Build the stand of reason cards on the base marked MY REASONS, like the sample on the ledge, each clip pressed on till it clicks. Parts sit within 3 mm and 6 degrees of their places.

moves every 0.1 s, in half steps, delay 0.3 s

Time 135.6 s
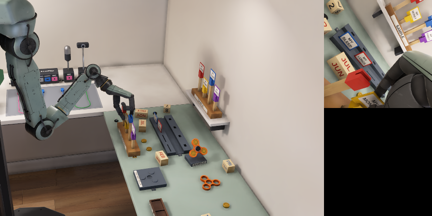C530 R476761681521590462597485518003t519540649i521572650m508551586r486549578e384755639

R497486505
R493478510
R494470513
R503460514506500502500
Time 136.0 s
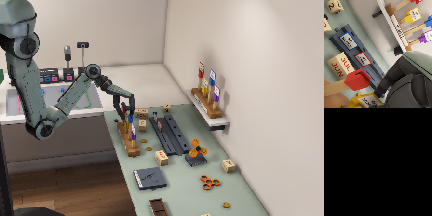C530 R476760681521590462597485518004t519539649i521573650m508552589r486549579e384755639

R514458512512500503500
R535478504520502506500
R554504498528500509500
R558516496532500509500
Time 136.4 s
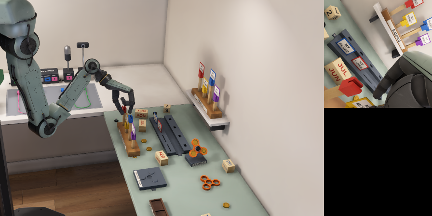C530 R475754683520591463597485518006t519538649i521574650m508552589r486549579e387754643

R553518497533500508500
R550518497533500508500
R548518496533500508500
R547520495533500508500
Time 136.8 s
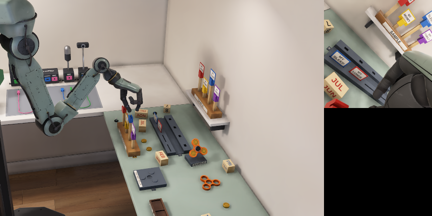C530 R484753684514597481598488515006t519538649i521574650m508552589r486549579e394753644

R547520495532500509500
R547520498532500509500
R547520498533500508500
R550524497533500508500
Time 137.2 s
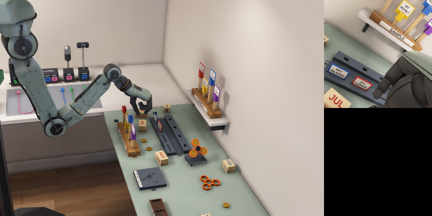C530 R496758685507599509599492512006t519538649i521574650m508552589r486549579e400752641

R552526498533500508500
R550528500532502507500
R547532502527502506500
R536534507521500504500
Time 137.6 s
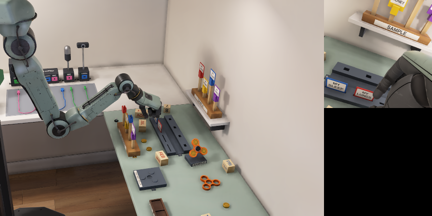C530 R505762685500596530599496511006t519538649i521574650m508552589r486549579e404751638

R527530511512500503500
R512520508
hold
hold
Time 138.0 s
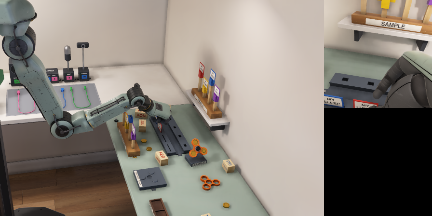C530 R515768687495587548599500511006t519538649i521574650m508552589r486549579e409749636

hold
R500512507
R500524514499500497500t500502500i500498500
R499528516t500506500i500495500
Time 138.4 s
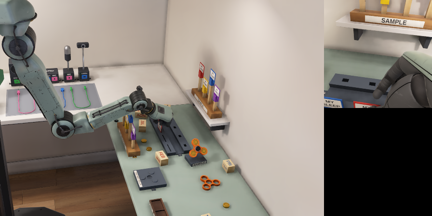C530 R517770688495586550599500510006t519538649i521574650m508552589r486549579e410749636

R496526514i500495500
R498518511t500505500i501494500
R500512507t500505500i501494500
R499506504t500505500i501494500
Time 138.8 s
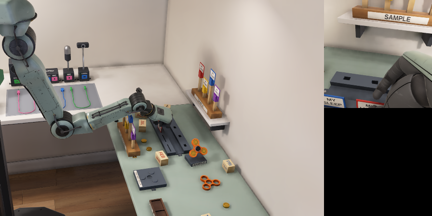C530 R517774690496587550599499510004t519540649i521572650m508552589r486549579e408749637

Rt500505500i500495500
R500500500t500501499i500498499
Rt500505498i501493497m500500499r500500499
R500500500t501511496i502489496m500500496r500500496
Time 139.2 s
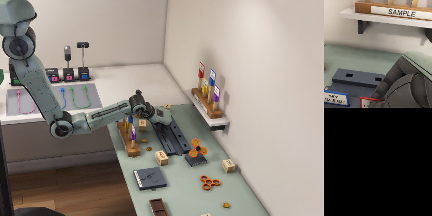C530 R516777692496587550599499510000t519546649i522566651m508552589r486549579e408750637

R500490500t502517494i502489495
R500480500i502491496m500500496r500500496
R500472500t502516494m500500496r500500497
R500472500t502515495m500500496r500500497
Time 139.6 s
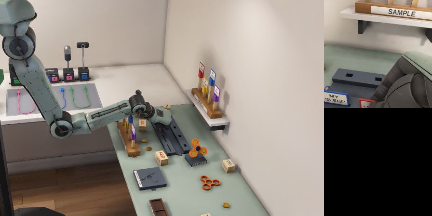C530 R516777692496587550599499510000t519545649i523561650m508552588r486549578e408750637

R500482500i501492496m500500496r500501497
hold
Ri501492496m500500496r500501497
hold
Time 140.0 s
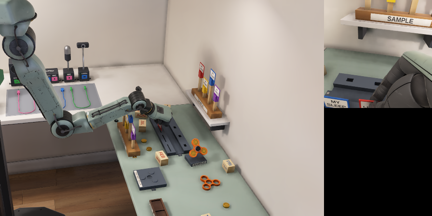C530 R516772692496587550599499510000t519545649i523560650m508553583r486549573e409749637

R497496501t502516495m500500497r500501497
R483480501499502502500m500501498
R466464501
R443450503501504503500
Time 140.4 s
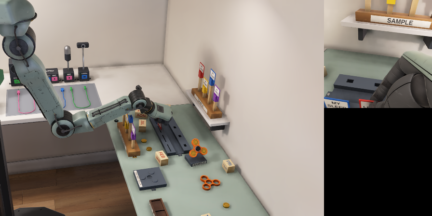C530 R516771692496587550599499510000t519545649i523560650m508553578r486550570e409749637

R425442505501504506500t503516495i501492497m500501499r500501499
R416444504498506506500
R416444504498506506500
R416444504500506507500
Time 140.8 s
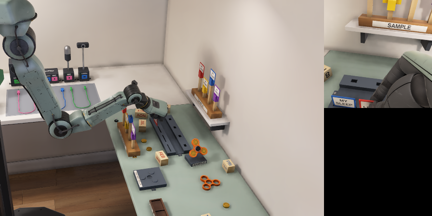C530 R507762692496587550600500508000t519545649i523560650m508554576r486551568e403751637

R416446504500506507500
R420450504500504507500
R426458503498502506500
R442476504499502504500
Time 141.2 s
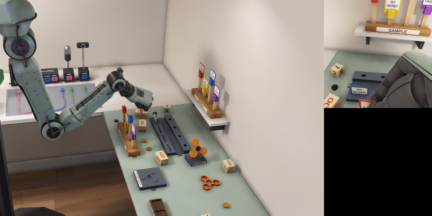C530 R490752693495587549600504503000t519545649i523560650m508554576r486552567e397753637

R457494503
R477500502
hold
hold
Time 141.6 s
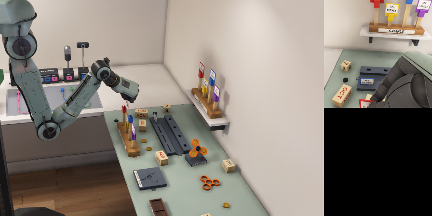C530 R475743694495587549600506499000t519545649i523560650m508554576r486552567e392754637

hold
R500502500499498502500
R503504499498492503500
R504506501498486506500
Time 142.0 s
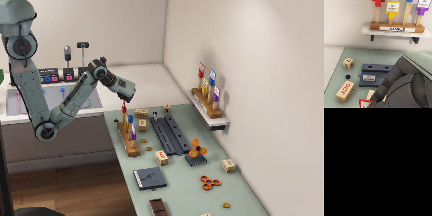C530 R472743694494587549600507499000t519545649i523560650m508554576r486552567e390754636

R504508501499490504500
R503508499i501493497
R500510500
R498510499
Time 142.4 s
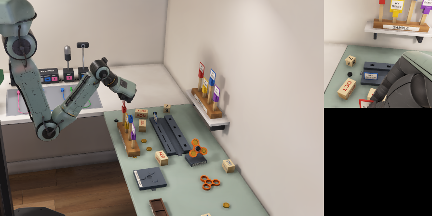C530 R472744694489587548599510505000t519545649i523560650m508554576r486552567e392754637

R500510500
R500510500
R500508500t504517494i501493497
R500508500t503513496i501495498
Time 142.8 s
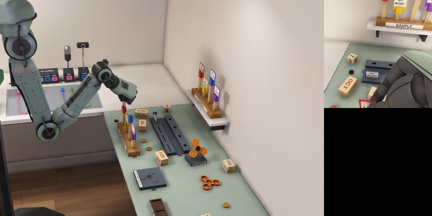C530 R472746694488587548599510507000t519545649i523560650m508554576r486552567e392754636

Rt501504499i500498500
R500500500t500499500i500501500
hold
Rt500499500i500501501
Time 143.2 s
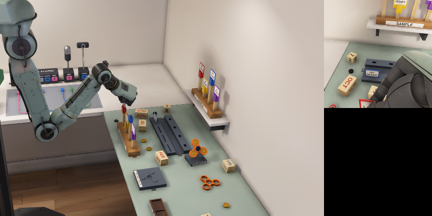C530 R472748694488587548599510506000t520545649i523560650m508554576r486552567e390754636

Ri499503501
Rt500499499i499505501
Rt501495499i499509501m500499504r500499503
Rt501494500i499510500m500498508r500499506
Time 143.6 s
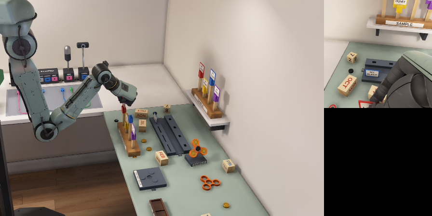C530 R472748694488587548599510506000t519542649i523561650m508554576r486552567e390754636

Rm500498509r500499506
Rt500499500i499506499m500499509r500499507
Rt500501500m500500503r500499506
Rt500503500m500500503r500498505
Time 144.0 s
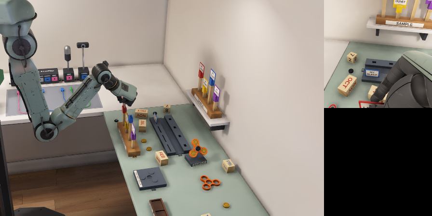C530 R472748694488587548599510506002t520538649i522566651m508553579r486551570e390754636

Rt500502500i500501500m500500503
R499496497t499500500i500502500r500499502
R502490494t500499500
R502480489
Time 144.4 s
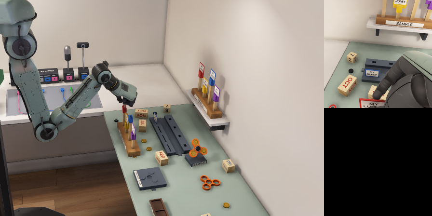C530 R472748694488587548599510506005t520538649i521572650m508552587r486549578e390754636

R506470484
R514464486
R524466492500498500500
R544494506499498497500
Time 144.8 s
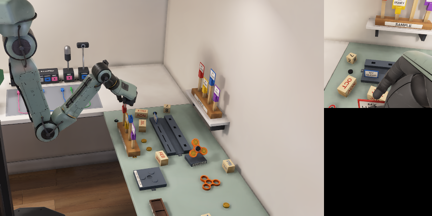C530 R472745693488587548599510506006t520538649i521574650m508552590r487548580e392754636

R567534523501498496500
R577558532502498494500
R579564533503498492500
R577566532504498491500
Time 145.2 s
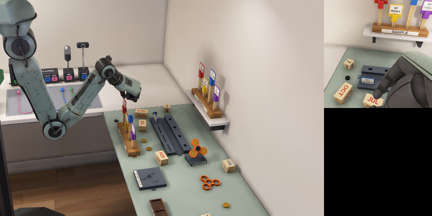C530 R478740691488587548599509507006t520538649i521574650m508552590r487548580e400752638

R577566532504500491500
R572564533501500491500
R563562532501500491500
R546556528
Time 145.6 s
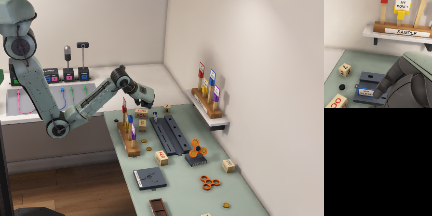C530 R496753698491587549599505510006t520538649i521574650m508552590r486548580e403751639

R528546523
R512528515
R503510507
R499502502501500498500
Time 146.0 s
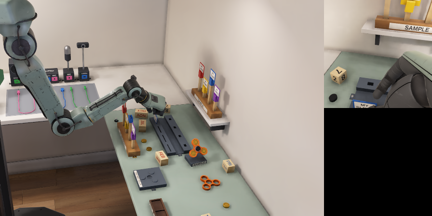C530 R509766705494587550599501511006t520538649i521574650m508552590r486548580e408749641

hold
hold
hold
hold
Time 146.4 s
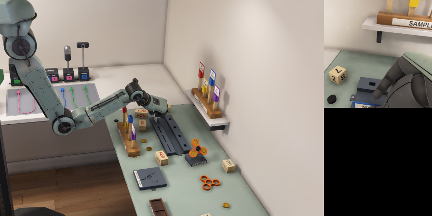C530 R511770707495586550599500510006t520538649i521574650m508552590r486548580e408749642

R500512507
R500524514498500499500t500503500i500497500
R499528516t500506500i501494500
R498524513
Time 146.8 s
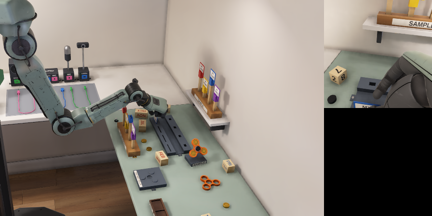C530 R511770707495586550599500510006t520538649i521574650m508552590r486548580e408749642

R499518509t500506500i501494500
R500514507t500505500i501494500
Rt499505500i500494500
Rt499505500
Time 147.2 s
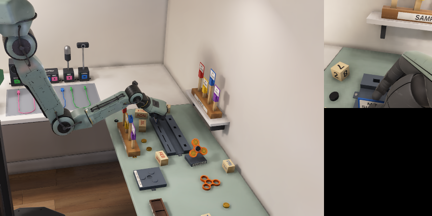C530 R511775710495587549599500511000t520542649i522569651m508552590r486548580e407749643

Rt500504498i500494498m500500499r500500499
Rt502510496i502490496m500500497r500500497
Rt502515494i502487494m500499496r500500496
R500496500i502490496m500500496
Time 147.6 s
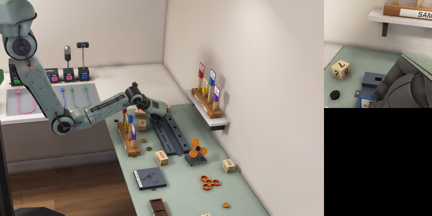C530 R511777711495587550599499510000t519546649i522565651m508552590r486548580e407749643

R499486502m500500496r500500496
R500478500t502514495m500500496
R500472500i502488495m500500496r500500497
R500474500m500500496r500501497
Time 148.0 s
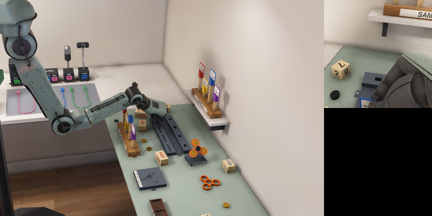C530 R511777711495587549599500510000t519547649i522563650m508552586r487548576e407749643

hold
R500496500t502512496i502487495m500500496r500501497
hold
Rm500501497r500501497
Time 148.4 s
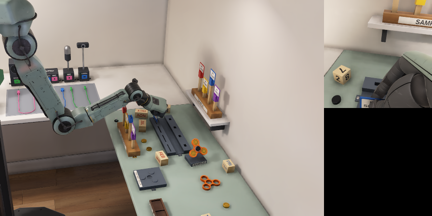C530 R511771711495587550599499510000t519548648i522564650m508552580r486549572e408749643

R496492492
R487474477
R475458459m500501499r500501499
R463448440500502500500
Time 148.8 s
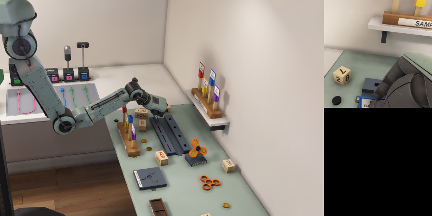C530 R511771711495587549599499510000t519548648i522564650m508552577r486550569e408749643

R457444428
R455444424
R453446423499500502500
R453446423
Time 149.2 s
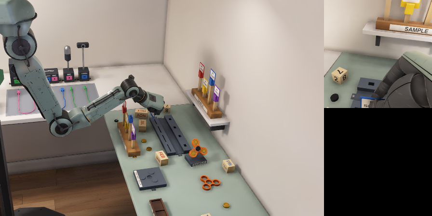C530 R506763703496587550600499510000t519548648i522564650m508554576r486551568e404751640

R453446423499500502500
R453446423499502502500
R455448424
R457454428
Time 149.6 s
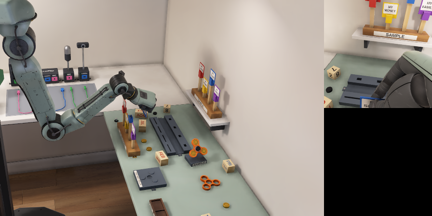C530 R495751686497587550600499509000t519548648i522564650m508554576r486551568e399752635

R462466438
R471484454
R482498469
R493502486499500502500
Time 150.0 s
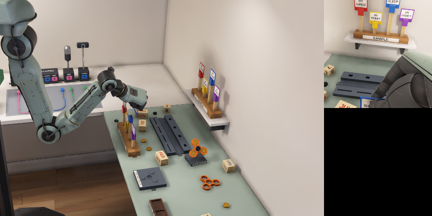C530 R485739670498587549600498507000t519548648i522564650m508554576r486551568e396753631

hold
R500500500499500502500
hold
hold
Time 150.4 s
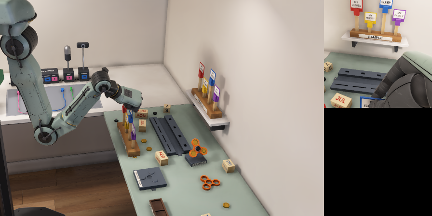C530 R481737663497587549600499507000t519548648i522564650m508554576r486551568e395753629

R502502501
R502506501497500501500
R502508501
R501508503
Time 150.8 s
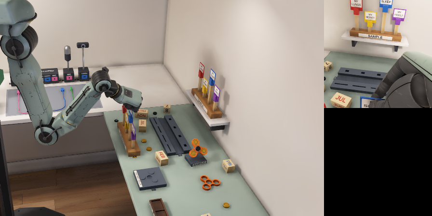C530 R481738662497587549600500507000t519548648i522564650m508554576r486551568e395753629

R500510500500502500500
R500510500
R500510500
R500510500
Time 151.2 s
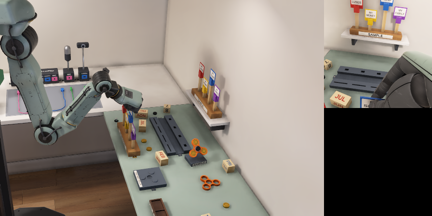C530 R481740663497588548600500507000t519548648i522564650m508554576r486551568e394754629

R500510500
R500510500
Rt502507498i501493498
Rt500501500i500499500
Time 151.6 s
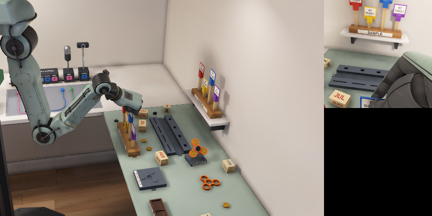C530 R481742663497588548600500507000t519548648i522564650m508554576r486551568e392754629

Rt500499500i500501500
hold
Rt500499500i500501500
Rt500499500i500501500
Rt500495500i499504500
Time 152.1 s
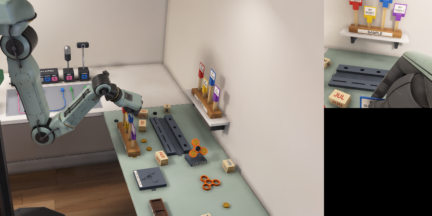C530 R481742663497588548600500507000t519547649i522565651m508554576r486551568e391754629

Rt500493500i499507499m500499506r500498505
Rt500495500i499506500m500499505r500497508
Rm500499509r500498509
Rm500500505r500499507
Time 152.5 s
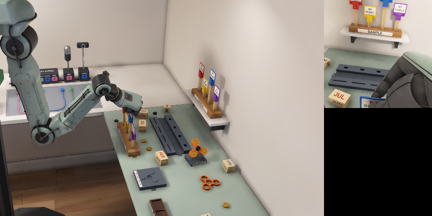C530 R481743663497588548600500507000t519544648i522567650m508554576r486551568e391754629

Rm499501505
Rm499500503r500500503
Rm500500503
hold
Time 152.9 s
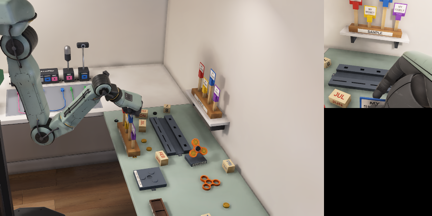C530 R481743663497588548600500507003t519540648i521573650m508553585r487548578e391754629

Rm500500502
Rm500500502
hold
hold
